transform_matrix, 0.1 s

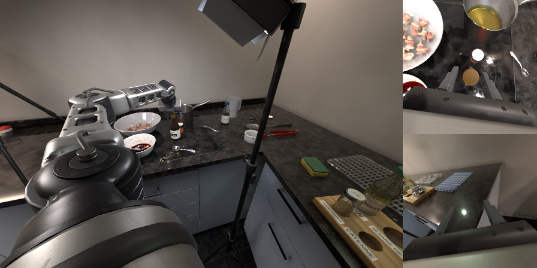R 224 -562 131, 95 5 -31, 5 -100 0, 62. L 363 738 150, 26 43 -86, 86 -52 0, 52. Base. Head 55 32. Camera 91 73 473, 49 69 -53, 82 -57 0
right matrix: 0.311 0.047 0.949 0.224 0.011 -0.999 0.046 -0.562 0.950 -0.003 -0.311 0.131; gripper: 0.062
left matrix: 0.447 0.856 0.259 0.363 0.738 -0.516 0.434 0.738 0.505 -0.002 -0.863 0.150; gripper: 0.052
base: 0.000 0.000 0.000
head: 0.960 0.559

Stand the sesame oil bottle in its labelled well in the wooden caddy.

left matrix: 0.446 0.857 0.259 0.363 0.738 -0.516 0.434 0.738 0.506 -0.003 -0.863 0.150; gripper: 0.048
